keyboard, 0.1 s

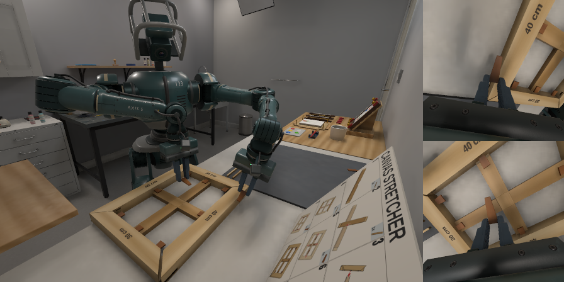R -95 336 565, 6 100 -5, -81 2 -59, 18. L 105 359 526, -20 97 14, -85 -24 46, 18. Base. Camera 422, 0 35 94, 100 0 0

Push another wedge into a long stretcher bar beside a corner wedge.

R> d21 f3 w7 q4 x18 L> d3 f8 e2 j1 x18
